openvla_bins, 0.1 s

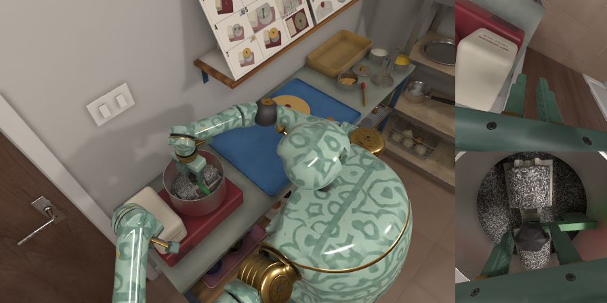R -116 86 1057, 8 61 79, 80 43 -41, 50. L -216 264 823, -9 52 85, -52 70 -49, 16. Base. Camera 1078, -8 -61 -79

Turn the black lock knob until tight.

128 128 128 125 100 93 116 128 128 128 128 128 128 37 128 128 128
